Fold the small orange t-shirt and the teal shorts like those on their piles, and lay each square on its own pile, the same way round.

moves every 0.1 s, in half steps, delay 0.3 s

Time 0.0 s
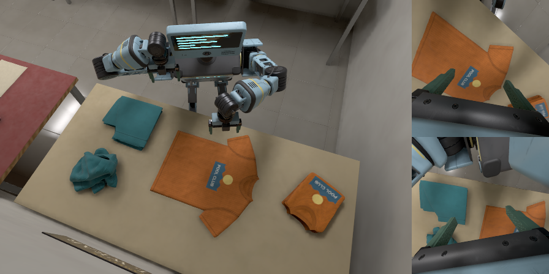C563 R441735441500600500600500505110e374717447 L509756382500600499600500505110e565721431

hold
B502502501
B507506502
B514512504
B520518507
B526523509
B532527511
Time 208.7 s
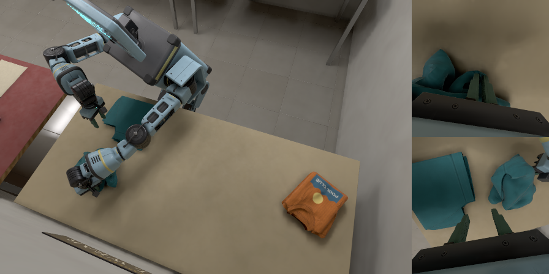C563 R359762401495599487468486406050e312720464 L348812330498600499419498442008e412750375

hold
hold
hold
hold
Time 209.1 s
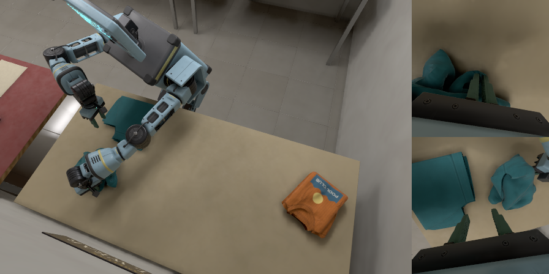C563 R359762401495599487468486406050e312720464 L348812330498600499419498442008e412750375

hold
hold
hold
hold
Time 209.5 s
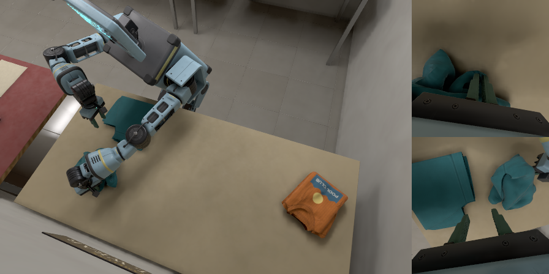C563 R359762401495599487468486406050e312720464 L348812330498600499419498442008e412750375

hold
hold
hold
R494502508500496500500 L500490498496500502500
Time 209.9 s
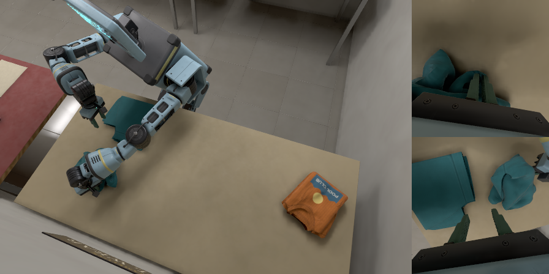C563 R359762401495599487468486406050e312720464 L348812330498600499419498442008e412750375

R488500516498494500500 L500472498494498504500
R486498520498494502500 L504446498492498506495
R486496520498492504500 L506426500490500506500
R484496518498492506500 L508420500492500506500
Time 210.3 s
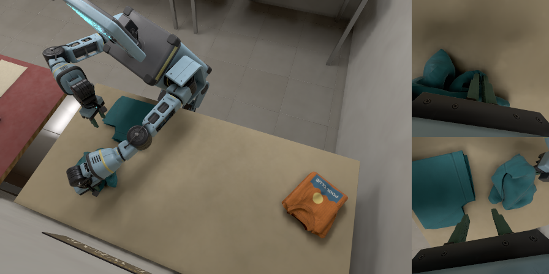C563 R358762401495599487469486406050e311721465 L348811330498600498419497442007e414750373

R482496518500494506500 L508420500492500508500
R482498518498492506500 L512420500490500510500
R482496520496488508500 L516420500488498510500e550464477
R482494522496486510500 L522422500488496510500
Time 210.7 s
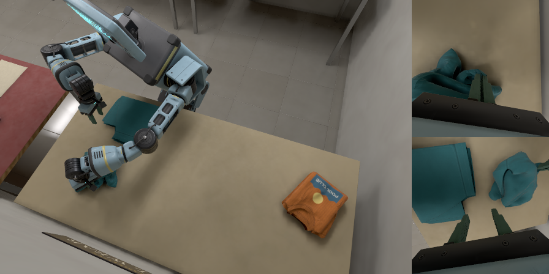C563 R355761406493599485475483405050e307720469 L350795330492599491420489441003e423745367

R480494522496488510500 L526424502488494510500
R480494520496488510500e486488524 L530426499488496512500
R478494520498490508500e484490526 L532428499488496510500
R480494520498490508500e486490524 L534428501488496510500
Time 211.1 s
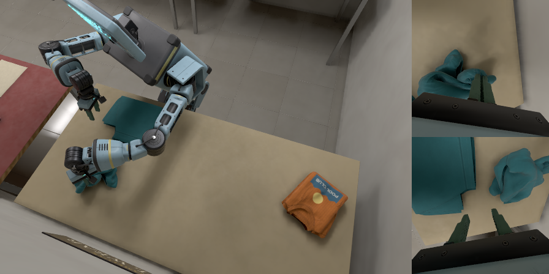C563 R351760411488598482485480403050e304720473 L354777330485597482422477441003e434738361

R480494520496490508500e486494524 L534426501488496510500
R480494520496490508500 L536430501490496508500
R480494518498490508500 L534430501490496508500
R480492516498490508500 L532424501488496510500
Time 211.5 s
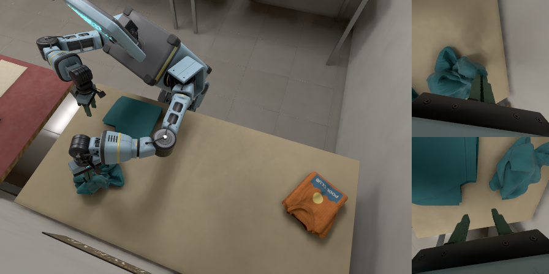C563 R346759415483596478494476403050e301717479 L361761330477593472427465442003e445732358

R482494514498488508500 L532428503488498510500
R482494512498488510500 L532426503488498512500e538470501
R484494512498488510500 L532426503488496512500
R484492512498486510500 L532426503488496512500
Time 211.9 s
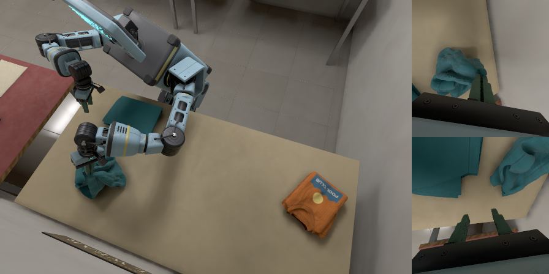C563 R342757419479594474504474403050e298717484 L368745331471589464431455443003e454727357

R484492512498486510500 L532426503488498512500
R484494510498488508500 L532424503486498512500
R484494510498488508500 L532424503486496514500
R484492508498486510500 L530424505488498514500
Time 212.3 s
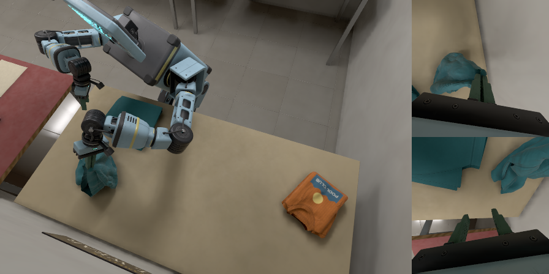C563 R338756422475592470516474405050e296716489 L375728332464582456437444446003e461721358

R484492508498486510500 L532424503488498512500
R484492508498488508500 L532426505488496512500e524474510
R484492508498488508500 L532426505488496512500e524474510
R488494506498488508500 L530430505488498510500e520476510
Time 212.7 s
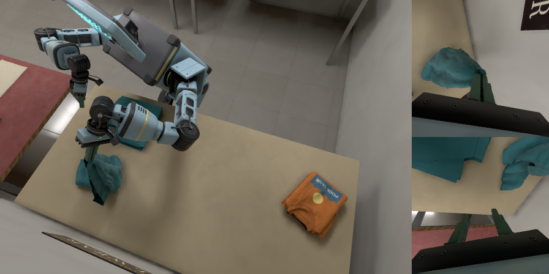C563 R335754424472590466527474407050e294716493 L382712332457574448445433451003e468717359

R488496504500490508500 L526438504490498510500
R490496504500494506500 L518454502494498508500
R494496502498496504500 L512468502496500506500
L506484502496500502500
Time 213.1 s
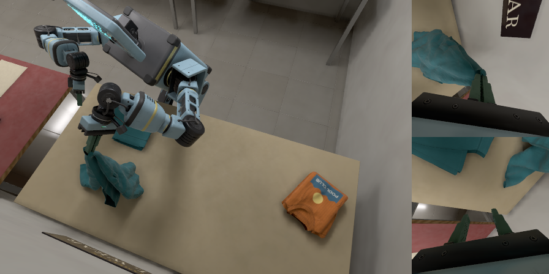C563 R332753426470588462537475411050e292716497 L389696333452565441452424456003e472712361

hold
hold
hold
hold
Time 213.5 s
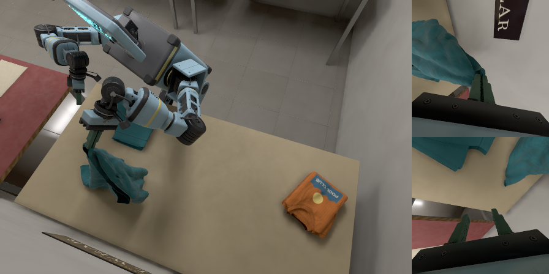C563 R331752426469587461540475412050e292716499 L391690334451562438454422458003e474710362

L500498502
hold
hold
hold
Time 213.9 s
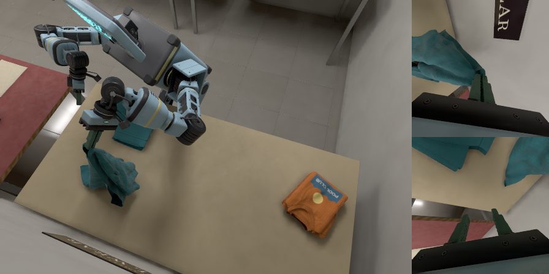C563 R331752426469587461540475412050e292716499 L391690334451562438454422458003e474710362

hold
hold
hold
hold
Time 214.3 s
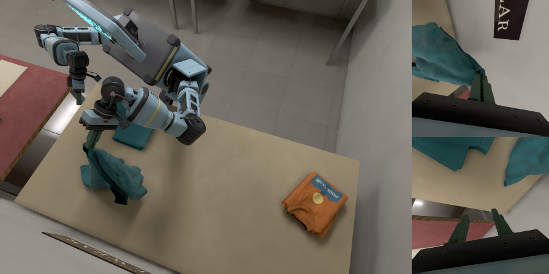C563 R331752426469587461540475412050e292716499 L391690334451562438454422458003e474710362

hold
hold
hold
hold
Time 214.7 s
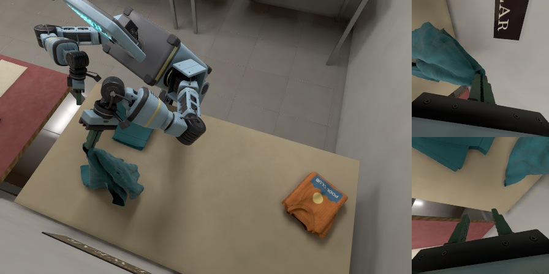C563 R331752426469587461540475412050e292716499 L391690334451562438454422458003e474710362

R500492502 L502492500500500502500
R500480502e500498496 L502478502e488496496
R500464500e500492494 L502462504498500502500e480486494
R500456500e502480496 L502452504e482474498
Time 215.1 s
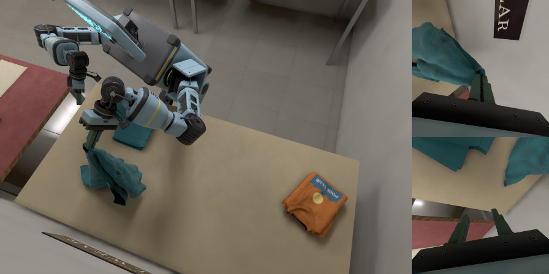C563 R331752426469587461540475412050e292716499 L391690334451562439454422458003e474710362

R500448502500500502500e504474496 L502446502e480466502
R500450502e506472498 L502448502e484464504
R500462500e504472502 L502460502498500500500e494470504
R500470500e504474504 L502466502e498474502
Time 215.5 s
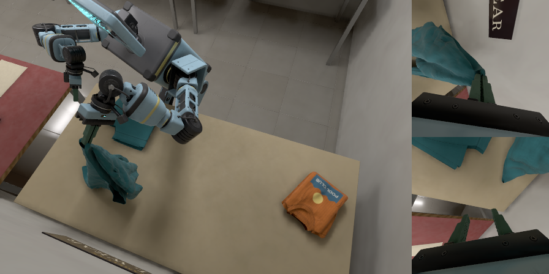C563 R331745426469587461540475412050e292713498 L392683334450561438455421458003e470706361

R502462500498500500500e506466506 L502460502498500502500e498466504
R502454500e508458510 L502452502e500458508
R500454502e510456510 L502452504e500456510
R500458502e510460510 L500456504e500458510
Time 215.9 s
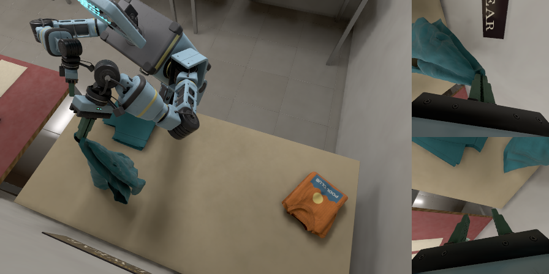C563 R331734426468586461540475412050e293707498 L392672335450560438455421459003e468699362

R500462502e512462510 L500460502e500462512
R502460500e514458514 L500458500e502460514
R502458500e516456516 L500456500e502458516
R500462500e516460518 L500460500e502462518
